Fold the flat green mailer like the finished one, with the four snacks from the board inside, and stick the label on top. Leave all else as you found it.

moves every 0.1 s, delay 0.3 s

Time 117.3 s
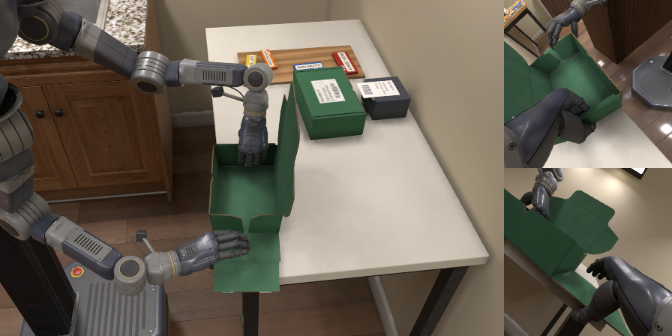C546 R490743419567568529563427528080t515499625i521594626m504595625r487595622l472596606e373721429 L497740495490597523502477597004t516463623i521444624m504443624r488444621l473443609e434694530

R501471515499482501500
R501474520498481502500t500503500
R502476524498482503500
R502481529498484502500
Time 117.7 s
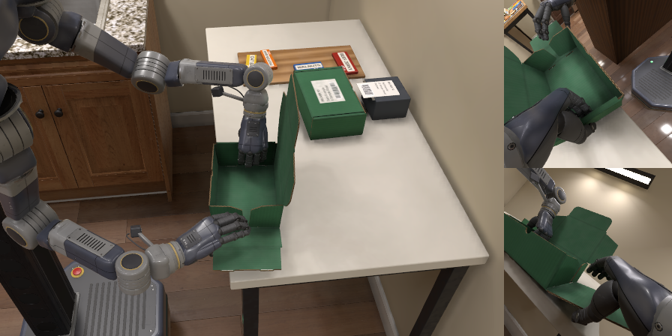C546 R489730422560569541557427539082t515497624i521594626m504595625r487595622l472596606e379723423 L497740496490597523502477597005t516464623i521444624m504444624r488445621l473443609e434694530

R502486531498486502500t500504501
R501491528498489502500t501506501
R501495522499492501500t503508501
R499498508t505510502
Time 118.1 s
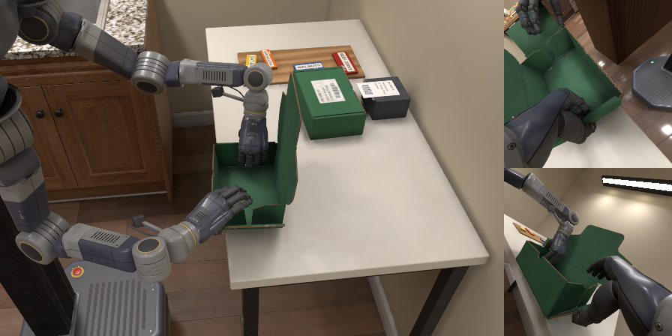C546 R489720433544572553546431556083t514496624i521594626m504595625r487595622l472596606e389724414 L497740495490597523502477597005t516464623i521444624m504444624r488445621l473443609e434694530

R496501491501501501500t505508502i500501500r500499500l501495502
R490503475501503501500t504509502i500499500m500498500r500495500
R483504466501503500500t503509501i500497500
R477503464
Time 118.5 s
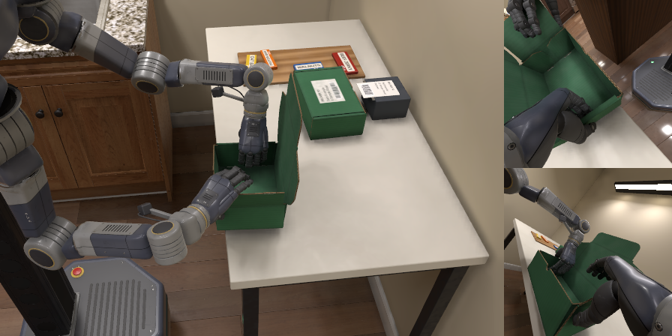C546 R489717441536575556539433563084t512495623i521594626m504595625r487595622l472596606e394723411 L497740495490597523502478597005t516464623i521444624m504444624r488445621l473443609e434694530

R472502466500500500500t500497499i500501500m500501500r500504500l499504498
R478499461495496501500
R488497452489492503500l500503499 Lr500504498
R502497446486488502500t500498500l501500500e535488452
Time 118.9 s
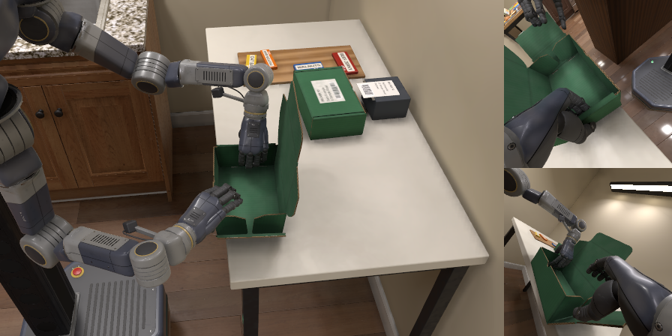C546 R483718427538574555542433561073t515505625i521592626m504593625r487590622l473591608e391724413 L497740495490597523502477597004t516463623i521444624m504444624r488445621l473443609e434694529

R513498445486486501500
R525501450491487499500l500501500
R535505459497489496500
R535506469499491495500
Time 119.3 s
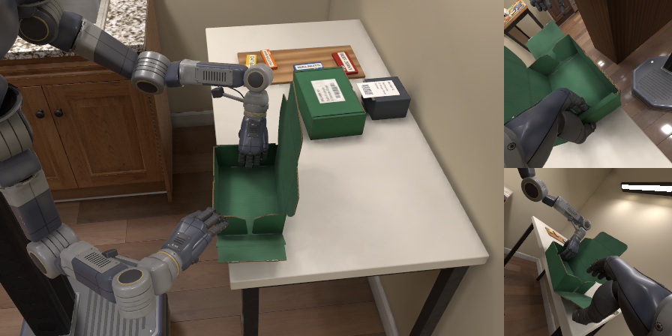C546 R477718407531582549535442574080t515499624i521594626m504594625r487595622l473595607e400721402 L497740495490597523502477597004t516462623i521443624m504443624r488445621l473443609e434694529

R528505477500493496500
R516503487500496498500
R505501496499499499500
hold
